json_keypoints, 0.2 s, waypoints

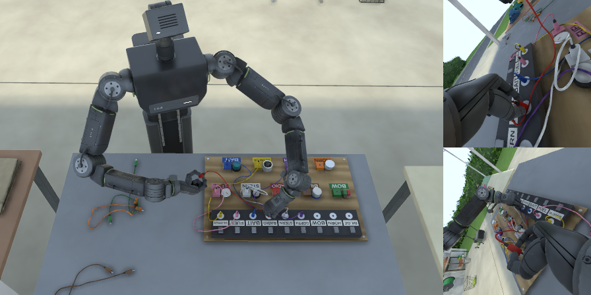R 385 37 209, -65 75 -7, 65 51 -56, 3, tips 15 26 90, 16 48 92, 6 37 56, -8 35 50, -18 34 45. L 545 268 62, 5 -2 -100, -19 98 -3, 1, tips 11 -29 104, 15 -48 106, 5 -38 53, -8 -36 47, -18 -35 43. Base. Camera 1162 -169 1436, -57 21 -79, 31 95 3
{"right": {"points": [463.1, -53.2, 216.7, 377.0, 31.2, 215.0, 392.0, 43.1, 202.0], "thumb": [15.2, 26.4, 90.1], "index": [15.7, 47.7, 91.9], "middle": [5.7, 36.6, 56.0], "ring": [-8.1, 35.3, 50.1], "little": [-17.7, 33.8, 44.8]}, "left": {"points": [538.9, 270.0, 181.5, 542.5, 278.4, 61.4, 546.5, 257.3, 62.0], "thumb": [10.7, -29.0, 104.5], "index": [15.5, -48.3, 106.2], "middle": [5.3, -37.8, 52.6], "ring": [-8.2, -36.1, 46.7], "little": [-18.4, -35.1, 42.9]}, "base": [0.0, 0.0, 0.000]}

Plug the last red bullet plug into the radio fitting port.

{"right": {"points": [463.2, -53.1, 216.3, 378.1, 32.1, 213.9, 391.1, 42.4, 202.7], "thumb": [14.9, 30.3, 89.4], "index": [16.3, 43.7, 89.9], "middle": [5.7, 36.6, 56.1], "ring": [-8.2, 35.3, 50.2], "little": [-17.5, 33.8, 44.8]}, "left": {"points": [538.6, 270.3, 181.9, 542.3, 278.1, 61.7, 546.1, 258.1, 62.3], "thumb": [13.7, -37.0, 101.5], "index": [15.5, -38.3, 102.2], "middle": [5.3, -37.7, 54.6], "ring": [-8.3, -35.4, 47.3], "little": [-18.0, -34.7, 43.3]}}
